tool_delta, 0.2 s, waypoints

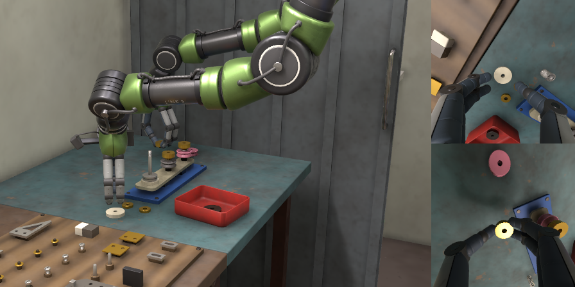R -131 502 1603, 13 99 -11, 76 -17 -62, 19, tips 0 -19 144, 12 17 144, -12 18 145. L -200 508 1265, 0 100 0, -14 0 99, 40, tips 0 29 145, 12 -28 147, -12 -28 147. Base. Camera 560, 1 30 95, 100 -2 0

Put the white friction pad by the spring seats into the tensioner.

R500500500500500500485t500527487i500479490m500476489 L500500504500500499500t500500500i500500500m500500500 B499500500
